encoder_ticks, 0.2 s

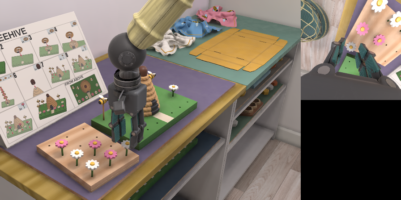R joints 148 -13 18 109 0 -38 121, 658 14 859, -1 -3 -100, 99 -15 -1, 40. Torso joints 495. Camera 350 752 1414, 28 -83 -49, -94 -35 5
3735,1900,2255,3290,2043,1616,3426,40,495

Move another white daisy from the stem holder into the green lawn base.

3720,1899,2253,3292,2044,1633,3420,40,495
